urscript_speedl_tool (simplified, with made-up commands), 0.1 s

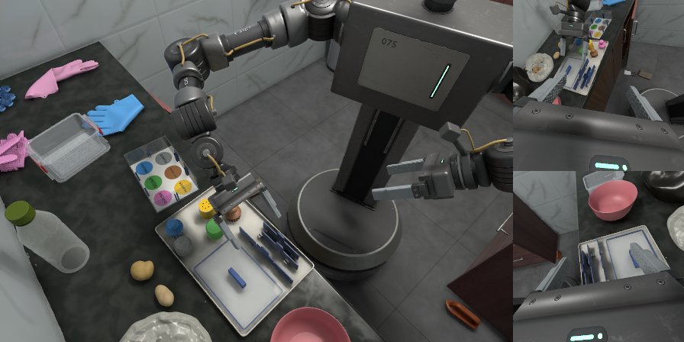R -1 709 345, 53 58 -62, -77 2 -64, 110. L 265 565 380, -77 59 24, 53 38 76, 110. Camera 848, 0 81 58, 100 0 0

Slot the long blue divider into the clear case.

right: speedl(in_tool([0.058, -0.006, 0.038, 0.08, 0.03, -0.14]), a=5)
right: rq_move(0)
left: speedl(in_tool([0.000, 0.000, 0.000, 0.00, 0.00, 0.00]), a=5)
left: rq_move(0)
